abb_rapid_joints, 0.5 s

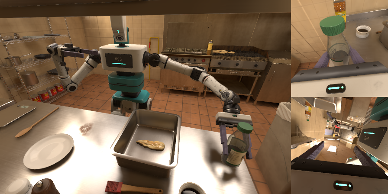R joints 38 30 14 130 -59 85 -16, 304 -108 370, 1 100 -7, -100 0 -9, 128. L joints 12 77 -9 64 -70 34 -39, 576 685 81, 86 3 -51, 3 -100 0, 71. Torso joints 372. Camera 1013 435 536, -84 -24 -49, -27 96 -1
T_ROB_R: MoveAbsJ [38.2,30.0,14.5,129.7,-59.2,85.1,-15.9], vmax, fine, tool0;
T_ROB_R: g_MoveTo 128.0;
T_ROB_L: MoveAbsJ [12.2,76.8,-8.8,64.4,-70.2,34.3,-39.3], vmax, fine, tool0;
T_ROB_L: g_MoveTo 70.6;
Set_torso [371.8];

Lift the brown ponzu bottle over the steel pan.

T_ROB_R: MoveAbsJ [43.8,34.4,5.2,129.0,-63.7,80.7,-1.0], vmax, fine, tool0;
T_ROB_R: g_MoveTo 72.0;
T_ROB_L: MoveAbsJ [22.0,82.9,-11.3,66.9,-74.6,42.2,-30.1], vmax, fine, tool0;
T_ROB_L: g_MoveTo 60.8;
